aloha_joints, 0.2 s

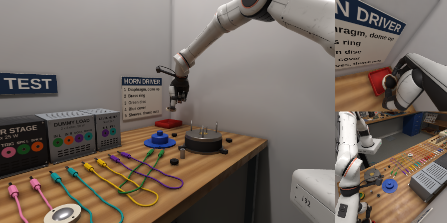R joints 62 48 63 -32 36 35, 442 -754 905, 13 -6 -99, 3 -100 6, 31, tips 23 30 158, 23 101 158, 9 64 89, -14 60 80, -31 59 73. Torso joints 465. Base. Camera 422 260 1038, 4 -99 -14, -100 -4 0
[1.080, 0.835, 1.101, -0.553, 0.630, 0.612, 0.23, 0.023, 0.030, 0.158, 0.023, 0.101, 0.158, 0.009, 0.064, 0.089, -0.014, 0.060, 0.080, -0.031, 0.059, 0.073, 0.465, 0.000, 0.000, 0.000]

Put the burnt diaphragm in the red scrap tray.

[1.081, 0.961, 0.941, -0.601, 0.632, 0.678, 0.11, 0.023, 0.035, 0.156, 0.024, 0.097, 0.156, 0.009, 0.064, 0.089, -0.014, 0.060, 0.079, -0.031, 0.059, 0.073, 0.465, 0.000, 0.000, 0.000]
